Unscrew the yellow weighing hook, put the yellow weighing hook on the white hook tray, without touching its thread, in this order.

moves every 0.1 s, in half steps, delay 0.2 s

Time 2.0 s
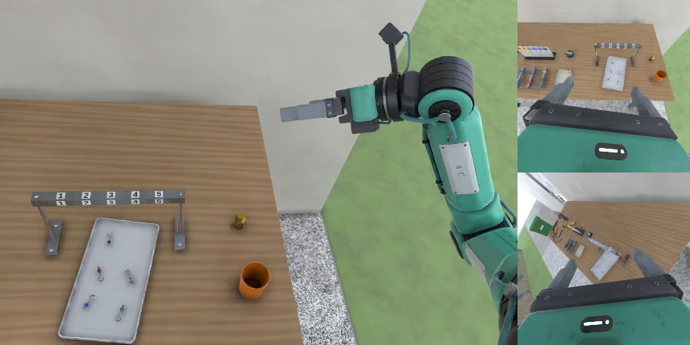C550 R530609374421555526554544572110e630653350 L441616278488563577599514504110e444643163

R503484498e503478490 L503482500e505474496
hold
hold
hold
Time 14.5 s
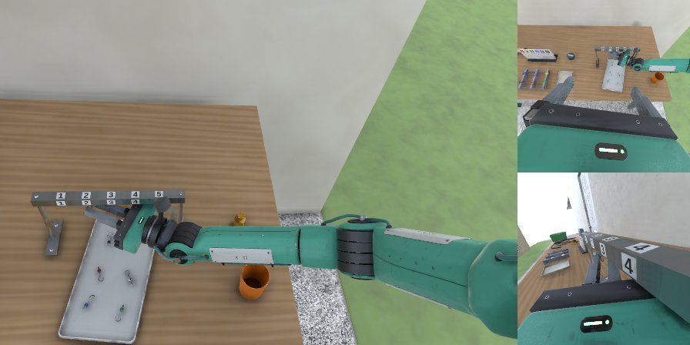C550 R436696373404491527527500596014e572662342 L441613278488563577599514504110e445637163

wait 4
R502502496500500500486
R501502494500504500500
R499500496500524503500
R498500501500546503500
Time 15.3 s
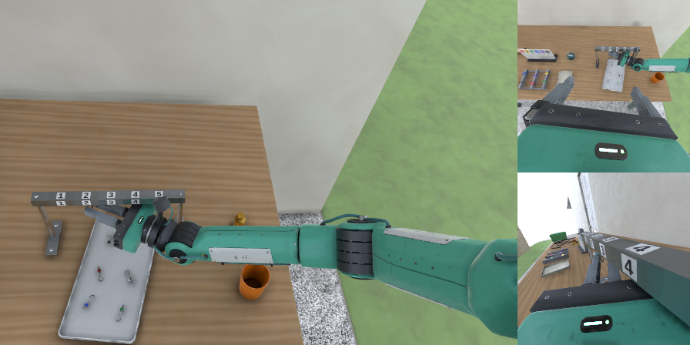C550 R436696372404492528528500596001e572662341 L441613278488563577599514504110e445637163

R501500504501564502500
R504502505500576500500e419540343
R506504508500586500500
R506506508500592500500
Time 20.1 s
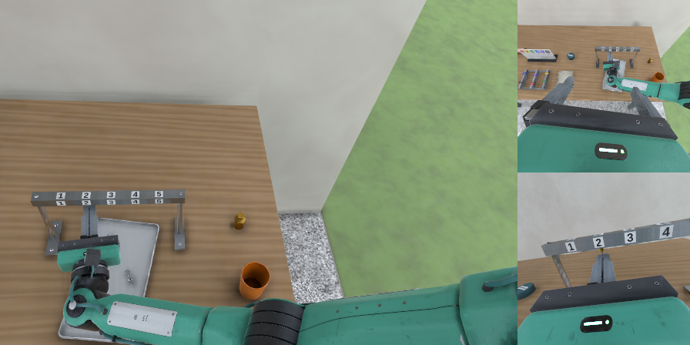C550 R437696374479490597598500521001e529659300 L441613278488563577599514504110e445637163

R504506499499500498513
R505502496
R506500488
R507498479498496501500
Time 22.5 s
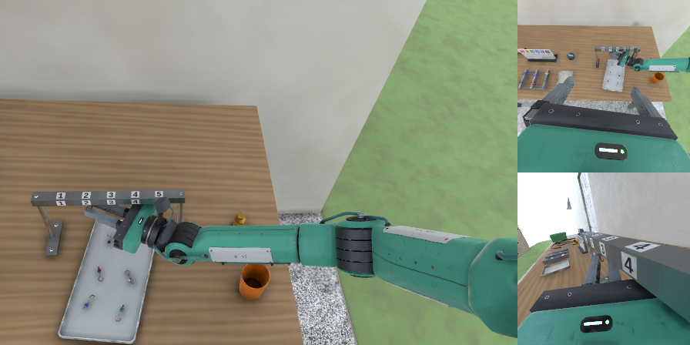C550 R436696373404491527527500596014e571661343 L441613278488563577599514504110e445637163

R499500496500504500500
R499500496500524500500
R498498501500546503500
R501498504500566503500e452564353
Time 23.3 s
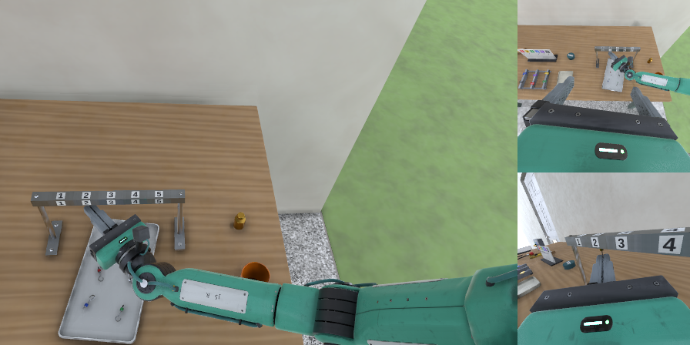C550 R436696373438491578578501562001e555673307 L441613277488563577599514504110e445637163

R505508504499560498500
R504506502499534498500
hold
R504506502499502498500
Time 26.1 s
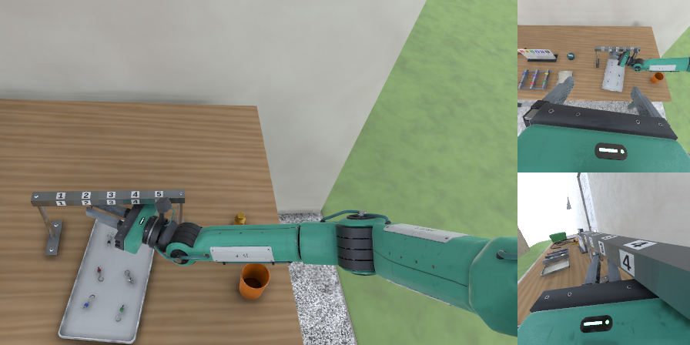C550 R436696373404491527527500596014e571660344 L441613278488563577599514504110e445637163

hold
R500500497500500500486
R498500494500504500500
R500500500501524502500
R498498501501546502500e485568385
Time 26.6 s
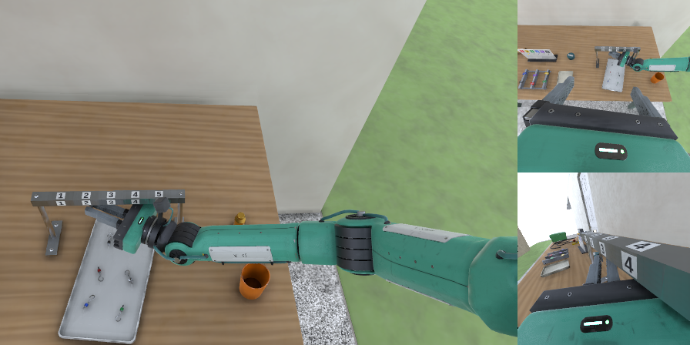C550 R436696372404492528528500596001e571661343 L441613278488563577599514504110e445637162

R500498503501566502500
R502500506501580502500
R503502508500588500500
R506506508500590500500
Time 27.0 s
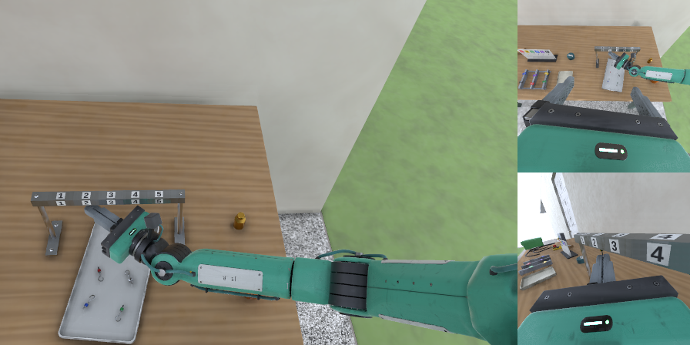C550 R436696373426491567567500574001e562674313 L442613278488563577599514504110e445637163

R506508505500578500500
R505508504499560498500
R504508502499534498500
hold
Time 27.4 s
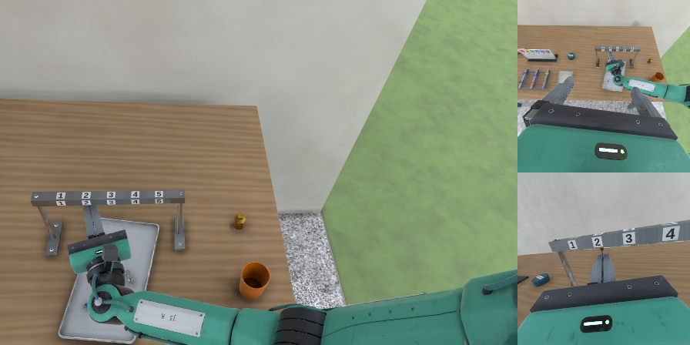C550 R437696373474490596596501527001e533662300 L441613278488563577599514504110e445637163

hold
R504508502
R504506502499500498513
hold
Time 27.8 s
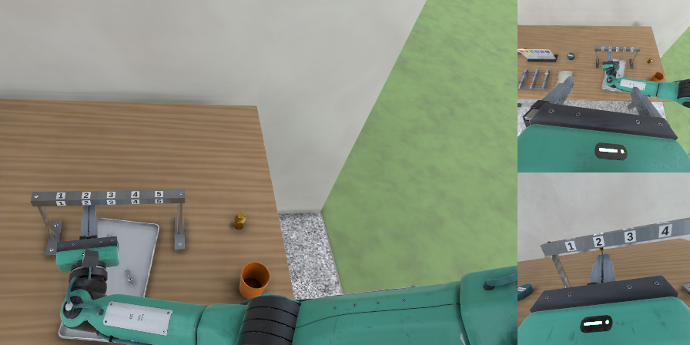C550 R437696373479490597598500522001e528658300 L441613278488563577599514504110e445637163

R503500498
R504496489
R508498481
R510500480498482501500
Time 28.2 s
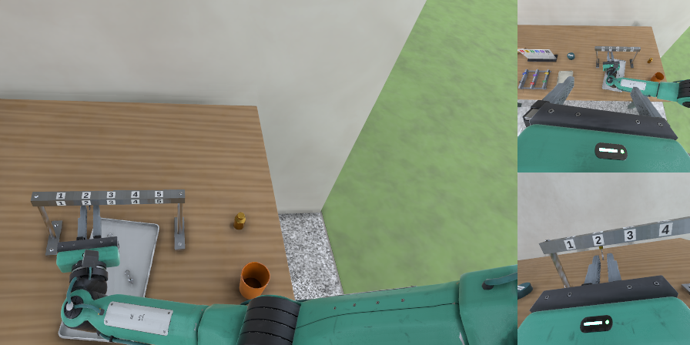C550 R437696373479491597598500521014e530660299 L441613278488563577599514504110e445637163

R512502483498462501500
R518502497500438500500
R516498505503414500500
R515498509503406500500e659528617
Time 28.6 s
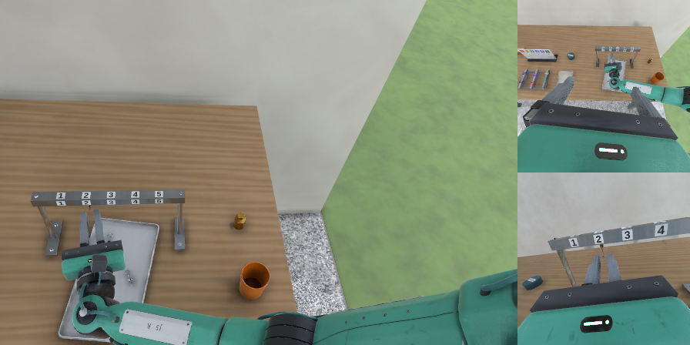C550 R438696369461492592592501539014e549672298 L441613278488563577599514504110e445637163

R509500508501412502500e622484654
R506502508500420500500
R504506512500438497500
R503506513500458497500
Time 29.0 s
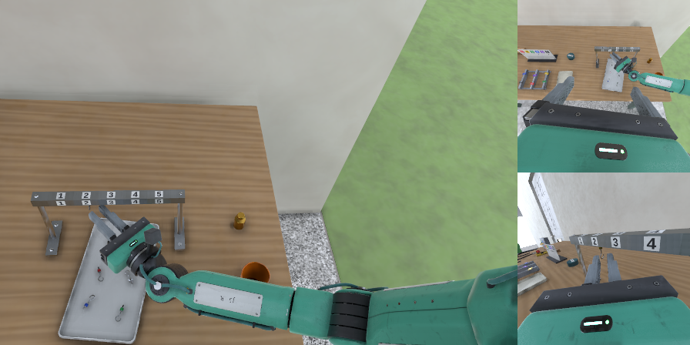C550 R441695371414490551551501586014e575671328 L442613278488563577599514504110e445637162

R496502508
R492500506500492500500
R488502501
R486500505
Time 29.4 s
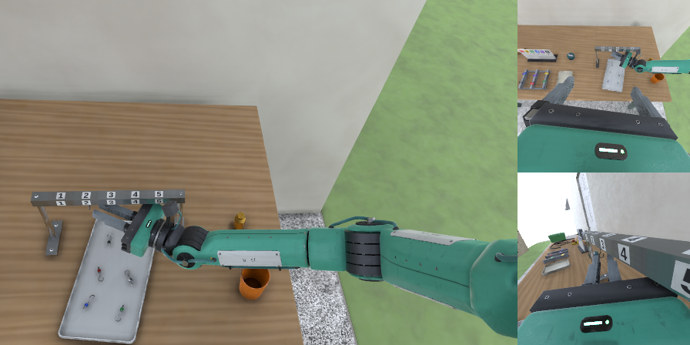C550 R440696372404491527527500596014e575662343 L441613278488563577599514504110e445637163

R487502503
R487500500
hold
R496500501
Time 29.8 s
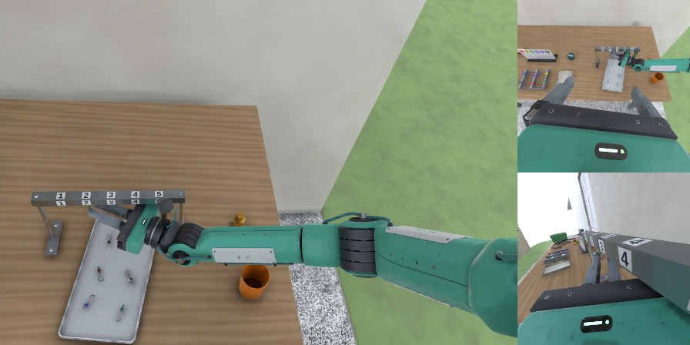C550 R437696373404491527527500596014e572661343 L441613278488563577599514504110e445637163

hold
R503500500
R504500499500500500486
R502500499
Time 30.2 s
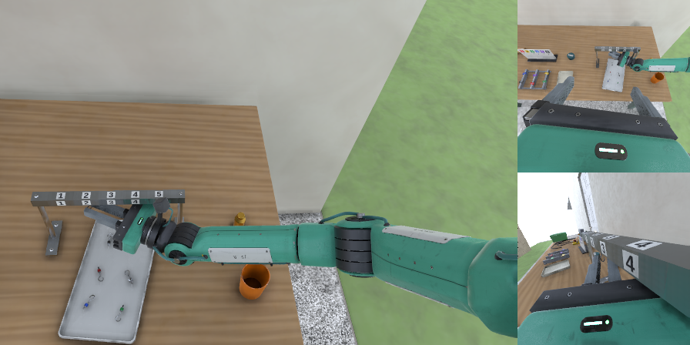C550 R436696373404491527527500596014e571661343 L441613278488563577599514504110e445637163

R500500500500506500500
R500500500500526500500
R498498501501548502500
R501500504501568502500e450564347
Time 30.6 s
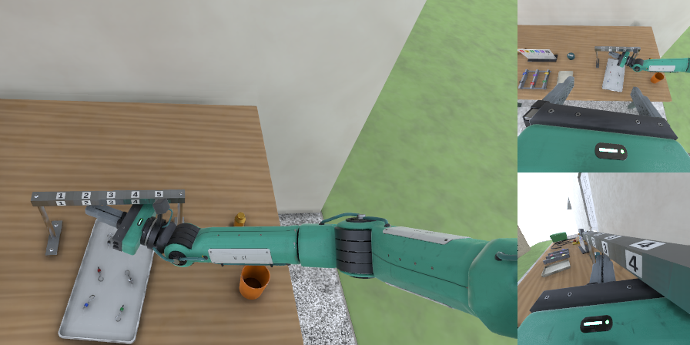C550 R436696372405491530530500595001e571665338 L441613278488563577599514504110e445637163

R502500506500582500500
R503502508500590500500
R505506506500592500500
R505506504500576500500
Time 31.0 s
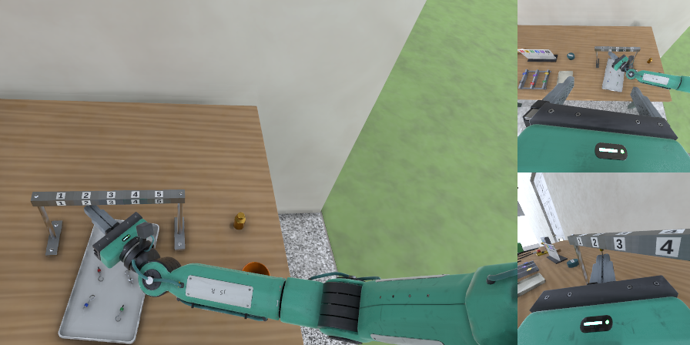C550 R436696373433491574574500567001e554673306 L441613278488563577599514504110e445637163

R505508504499556498500
R504508502499532498500
hold
hold
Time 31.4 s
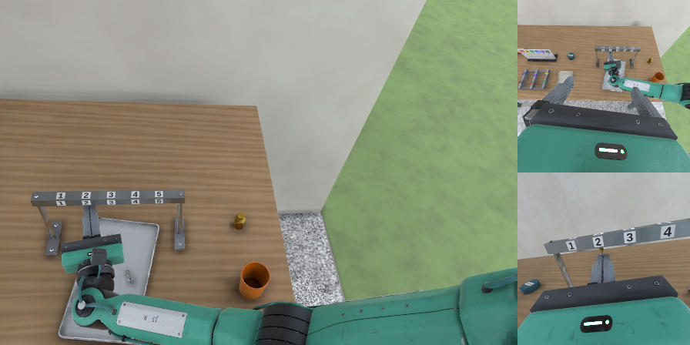C550 R437696373478490597597501523001e528658300 L441613278488563577599514504110e445637163

R504506502
hold
hold
R504504499499500498513
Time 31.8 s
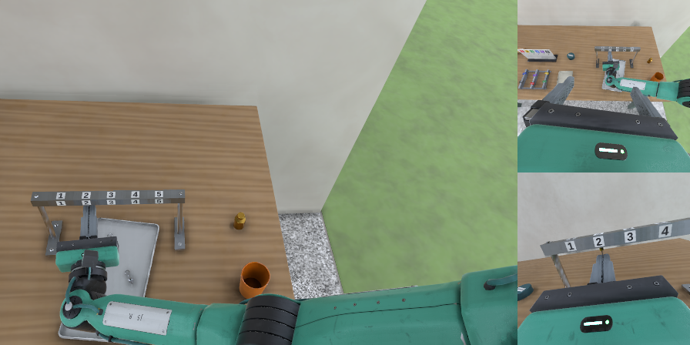C550 R437696373479490597598500521001e528658300 L441613278488563577599514504110e445637162

R505502496
R506500488
R508500481498496501500
R511502481500478500500
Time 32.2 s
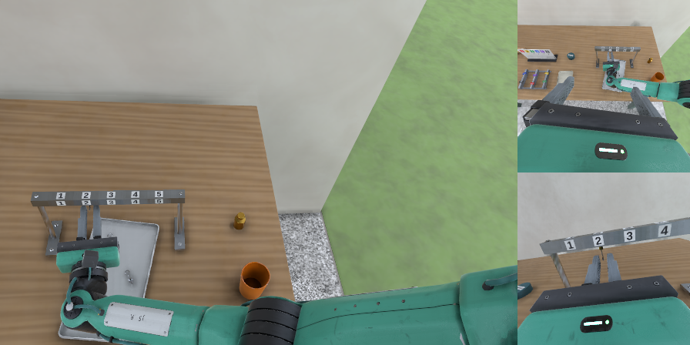C550 R437696372479491597598500521014e530660299 L441613278488563577599514504110e445637163

R512502486500458500500
R516500498501432502500
R516496508501410502500
R516498511503406500500
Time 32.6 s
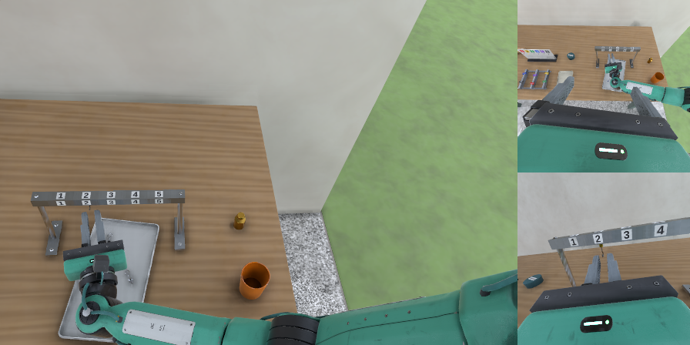C550 R439696369459492591591500541014e551673299 L441613278488563577599514504110e445637163

R509500508503412500500
R505504509500426500500
R504506512499444498500
R500506510500462497500
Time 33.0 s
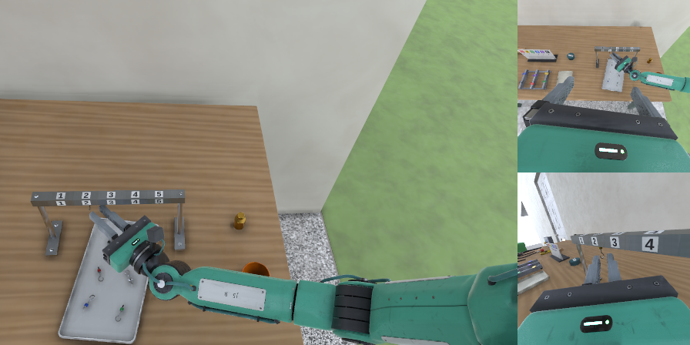C550 R441695371413490548548500588014e576669331 L442613278488563577599514504110e445637162

R496502508
R491500507
R488500504
R486500505
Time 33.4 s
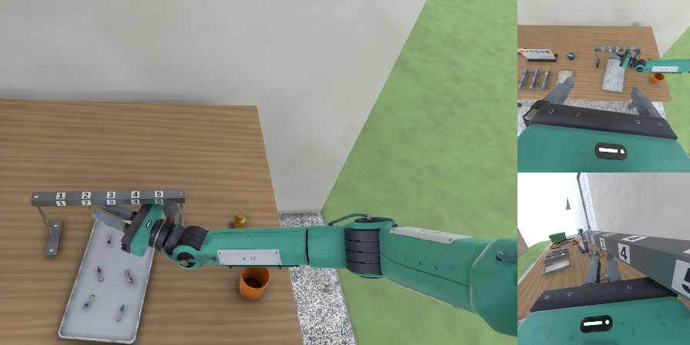C550 R440696372404491528528500596014e575661344 L441613278488563577599514504110e445637163

R486500501
R487498500
hold
hold
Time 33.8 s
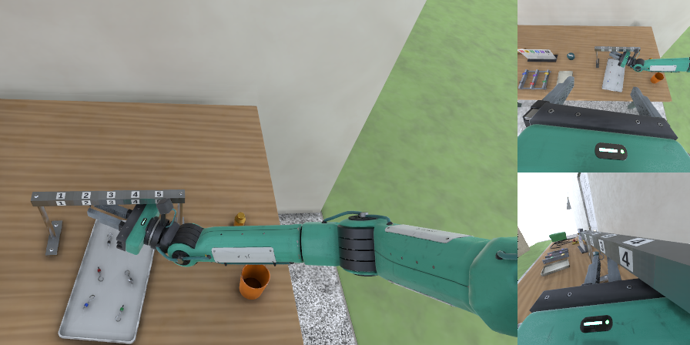C550 R437696373404491527527500596014e572661343 L441613278488563577599514504110e445637163

hold
R500502497500500500486
R499502496500504500500
R500500500498522501500
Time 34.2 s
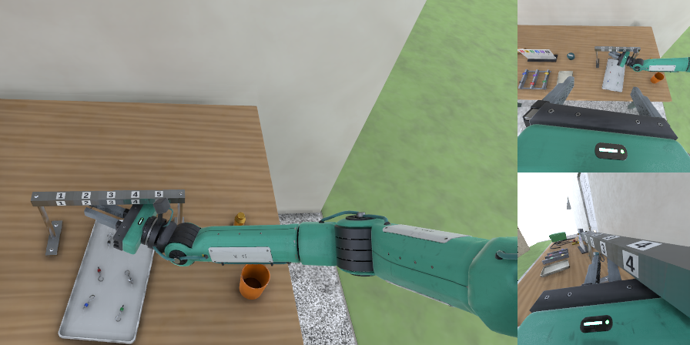C550 R436696373404491527527500596006e571661343 L441613278488563577599514504110e445637162

R500498500500546503500e486566387
R501498504501566502500
R502500506500580500500
R505502506500590500500
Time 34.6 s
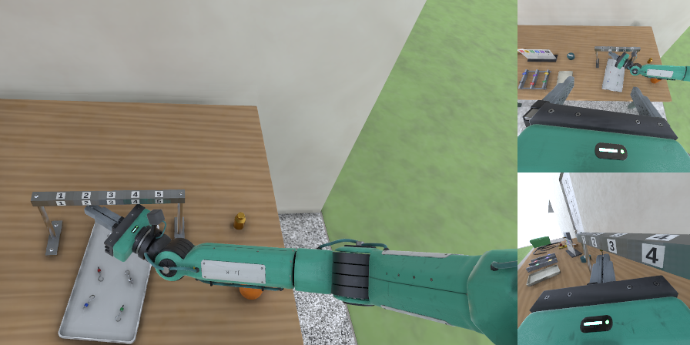C550 R436696373416491554554500584001e567672323 L442613278488563577599514504110e445637163

R506504508500592500500
R505506504500578500500
R505506504499560498500
R504506502499534498500
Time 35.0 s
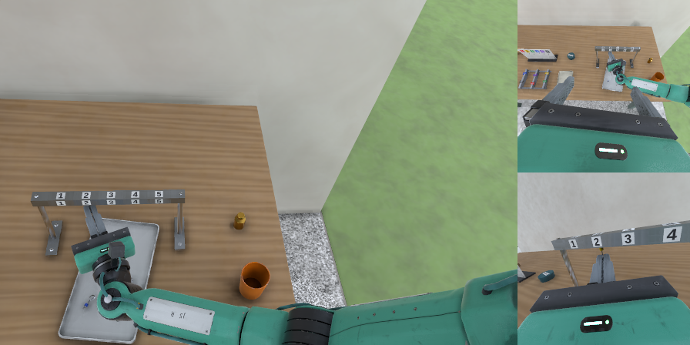C550 R437696373469490595595501531001e539666300 L441613278488563577599514504110e445637163

R504506502499512498500
R504506502499502498500
hold
R504506502
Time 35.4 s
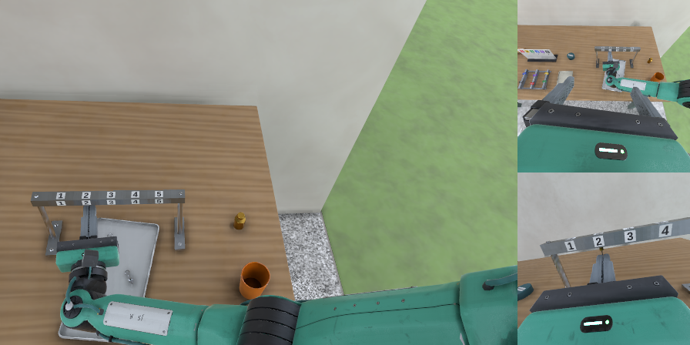C550 R437696373479491597598500521001e528659300 L441613278488563577599514504110e445637163

R504506502499500498513
R504504499
R503502498
R504496489
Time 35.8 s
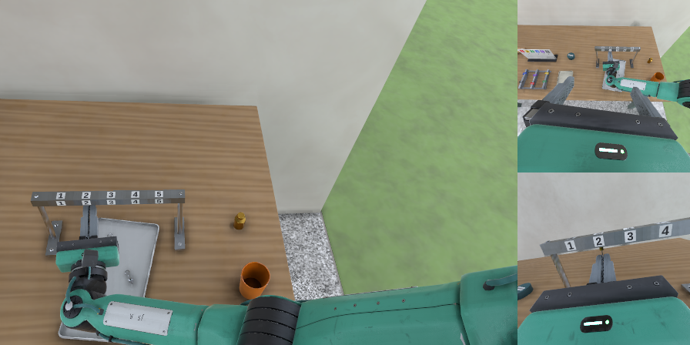C550 R437697373479491597598500521014e529659299 L441613278488563577599514504110e445637162

R507498482501498502500
R510502480501482502500
R511502484500462500500
R518502497500438500500e647580513
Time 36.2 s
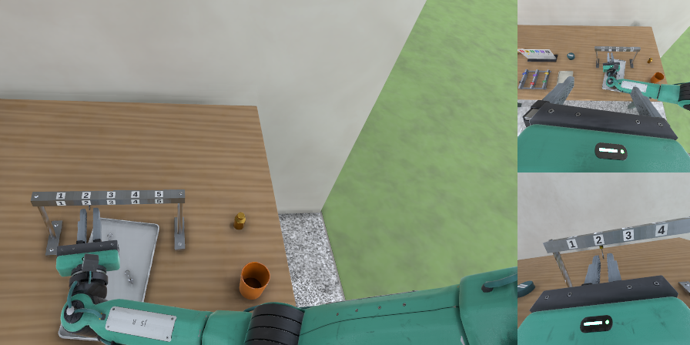C550 R437696370474491596597500526014e534664297 L441613278488563577599514504110e445637163

R518496507501414502500e670562566
R517498509503406500500e660528619
R510498510503410500500e626484663
R505502509500422500500e580444686
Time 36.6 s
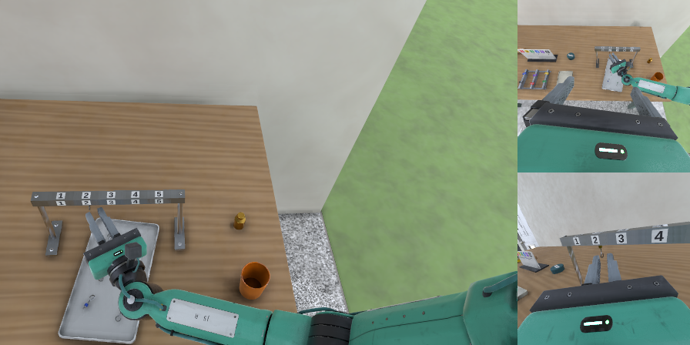C550 R441696370428490569569500573014e566676309 L442613278488563577599514504110e445637163

R503504510499440498500e542426662
R503506510500458497500
R496504508500478497500
R492500509
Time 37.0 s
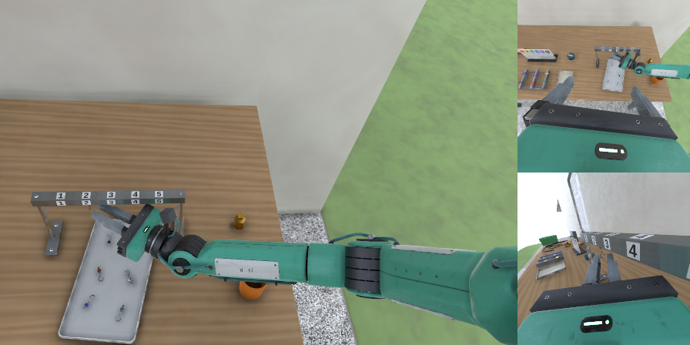C550 R441696372405491530530500595014e577664340 L441613278488563577599514504110e445637162

R488500504500498500500
R487500503
R486502501
R487500500
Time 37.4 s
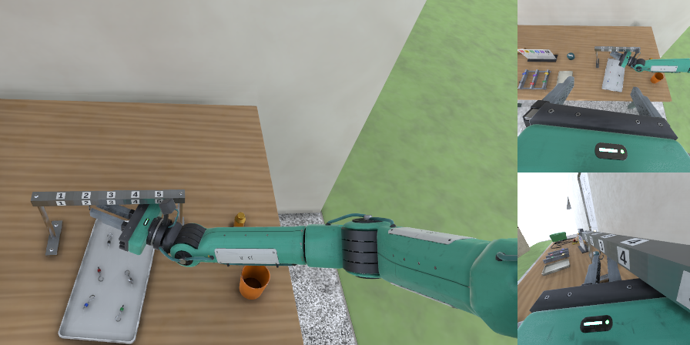C550 R438696373404491527527500596014e574661343 L441613278488563577599514504110e445637163

R493500501
hold
hold
hold
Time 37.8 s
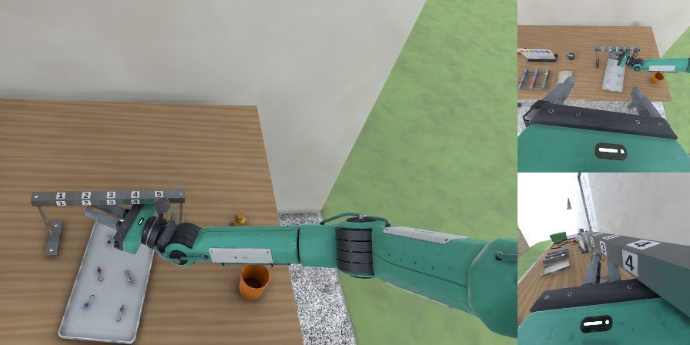C550 R436696373404491527527500596014e572661343 L441613278488563577599514504110e445637163

R502500499500500500486
R499500496500504500500
R498500501500524500500
R498498501500546503500
R501498504500566503500e453564351
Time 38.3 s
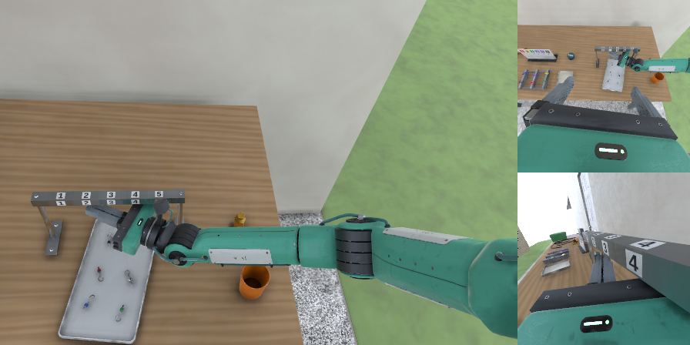C550 R436696372405491530530500595001e571665338 L441613278488563577599514504110e445637162

R502500506501580502500
R503502508500590500500
R506504508500592500500
R506506505499578498500
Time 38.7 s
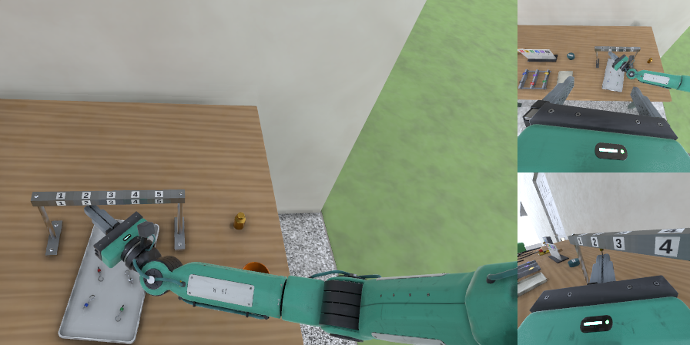C550 R436696373438491578578501562001e555673306 L441613277488563577599514504110e445637163

R505506504499558498500
R504506502499534498500
hold
R504506502499502498500
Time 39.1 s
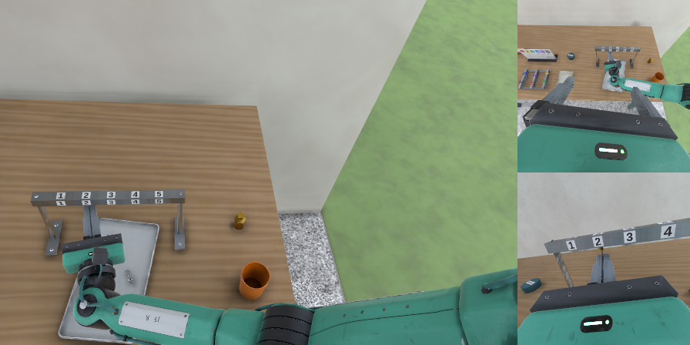C550 R437696373478490597598501522001e529659300 L441613278488563577599514504110e445637163

hold
R504506502499500498513
R503504500
R504502499
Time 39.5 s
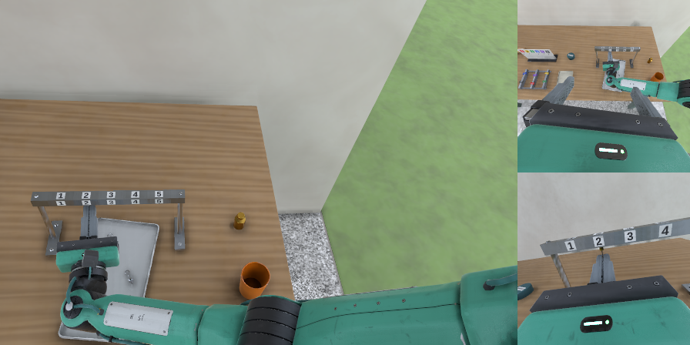C550 R437696373479491597598500521001e529659300 L441613278488563577599514504110e445637162

R505498491
R508500481
R510500480500482500500
R512502483500462500500
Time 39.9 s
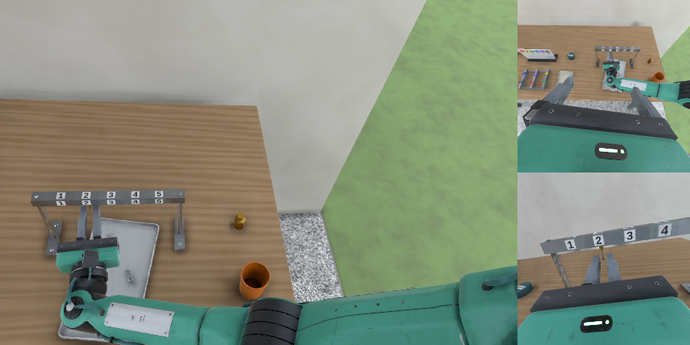C550 R437696371479491597598500521014e530661298 L441613278488563577599514504110e445637162

R518502497501438502500
R516496505502414503500
R515498509503406500500
R510500510502410499500
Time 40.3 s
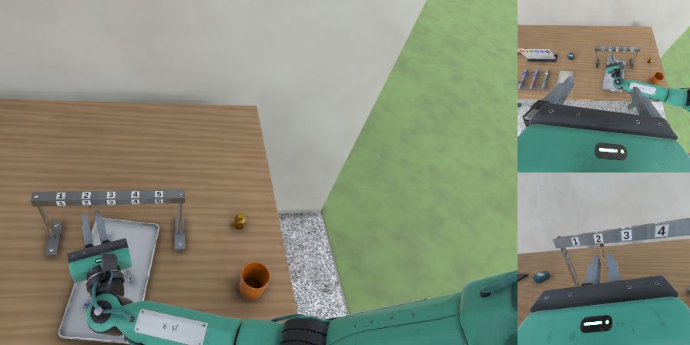C550 R439696370448491585585501552014e559675303 L441613278488563577599514504110e445637163

R506502511500422500500
R504506512499440498500
R501506512500458497500
R497502510502478499500
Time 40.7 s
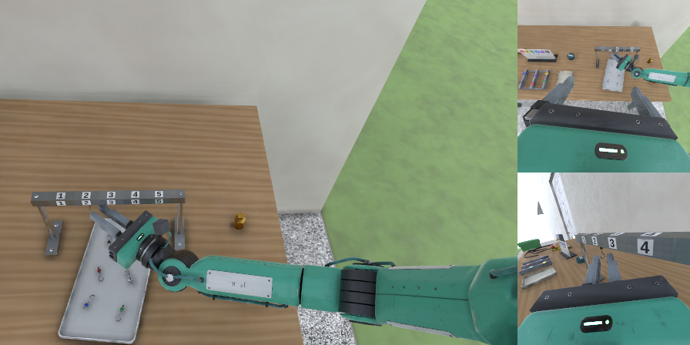C550 R441696371409490540541500591014e577666337 L441613278488563577599514504110e445637162

R493500508500492500500
R488500504
R485500504
R486500501
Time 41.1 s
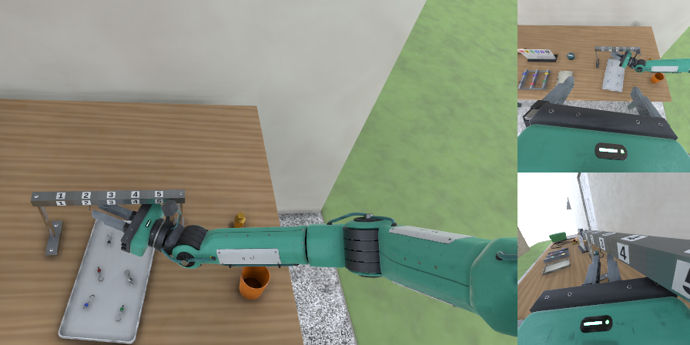C550 R440696373404491527527500596014e574661344 L441613278488563577599514504110e445637163

R487500500
R493500501
hold
hold
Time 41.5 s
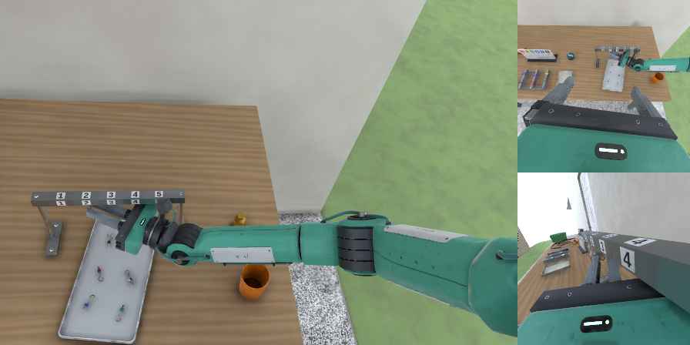C550 R437696373404491527527500596014e571660344 L441613278488563577599514504110e445637163

hold
R502500499500500500486
R499500496500504500500
R498500497500524500500
R498498501501546502500e485568385
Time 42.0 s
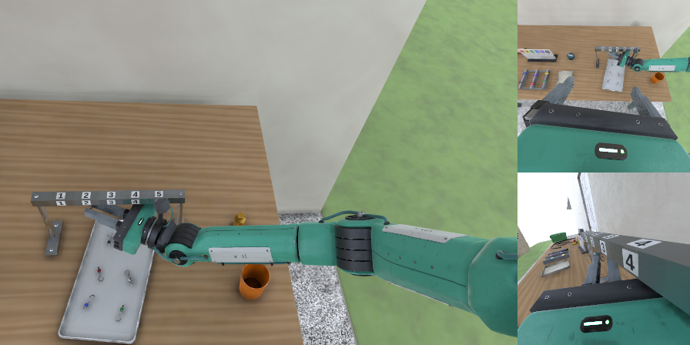C550 R436696372404491527527500596002e571661343 L441613278488563577599514504110e445637162

R500498503501566502500
R502500506501580502500
R503502508500588500500
R505504506500590500500
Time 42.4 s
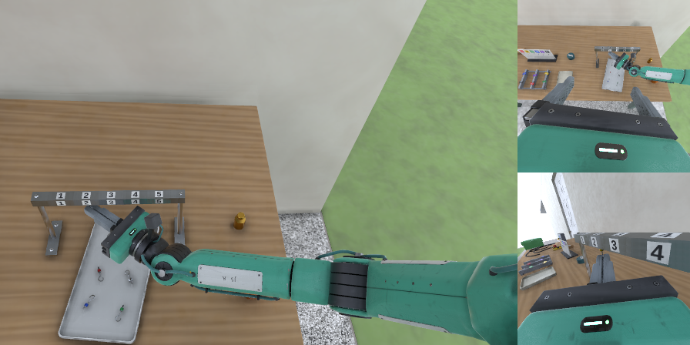C550 R436696373426491567567501574001e562674313 L441613278488563577599514504110e445637163

R505506504499580498500
R504508502499560498500
R504506502499534498500
R504506502
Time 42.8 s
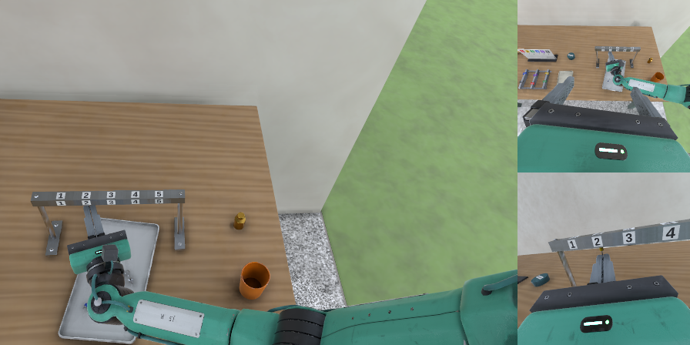C550 R437696373474490596597501526001e532662299 L441613278488563577599514504110e445637163

hold
hold
R503504500499500498513
R505502496
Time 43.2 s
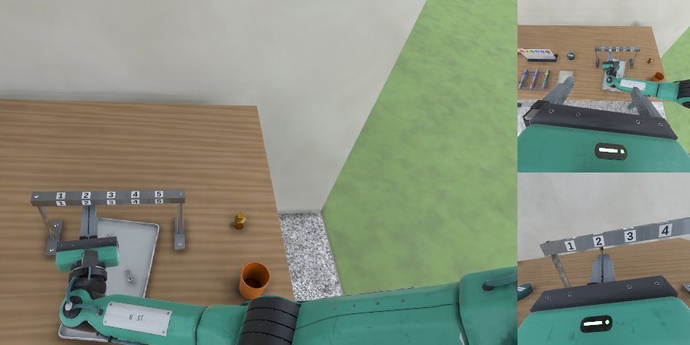C550 R437696373479491597598500521001e528659300 L441613278488563577599514504110e445637163

R505500486
R507500479500496500500
R510500480501478502500
R515502486501458502500
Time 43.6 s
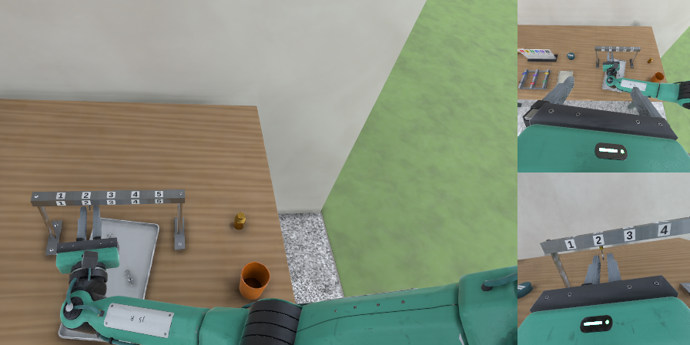C550 R437696371478491597598500522014e531661297 L441613278488563577599514504110e445637163

R517500499500432500500
R516498508501410502500e670556579
R515498509501406502500e652520625
R510500510502414499500e614474667
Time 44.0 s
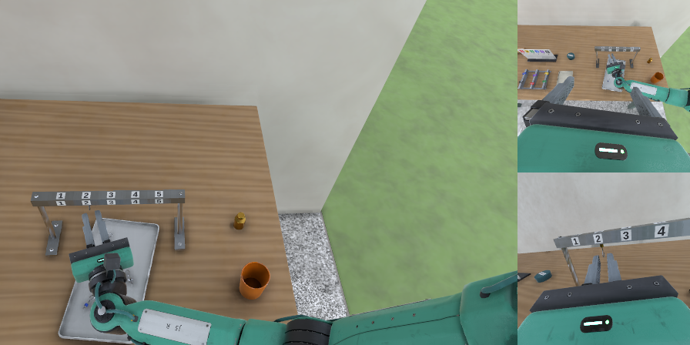C550 R440696370438491578578501563014e560676303 L441613278488563577599514504110e445637163

R505502509502426499500e574438683
R504506512500442497500e534426655
R501508512499462498500e507438604
R496502508499482498500
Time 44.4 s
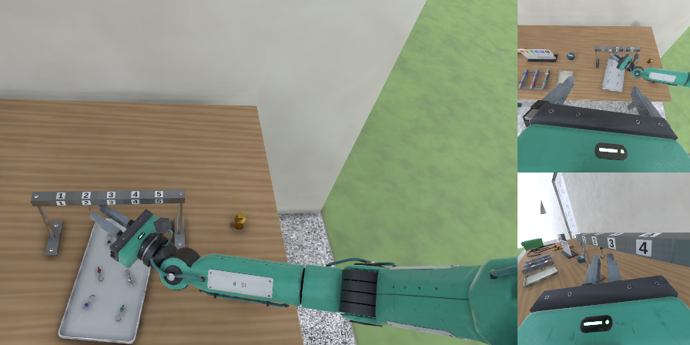C550 R441696371407491535535500594014e577667336 L441613278488563577599514504110e445637162

R492500506
R488500504500498500500
R485500504
R484500502
